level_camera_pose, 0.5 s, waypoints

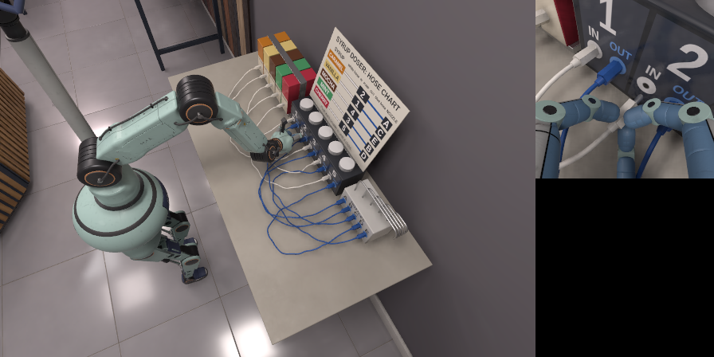R 101 1040 797, 48 53 69, 67 28 -68, 9, tips 0 -14 133, 7 4 129, -13 9 134. Base. Camera 1086, 0 87 49, 100 1 0
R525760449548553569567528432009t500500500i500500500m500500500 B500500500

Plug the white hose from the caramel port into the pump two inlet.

R527759451552551568565528429000t500509494i495497497m511491491
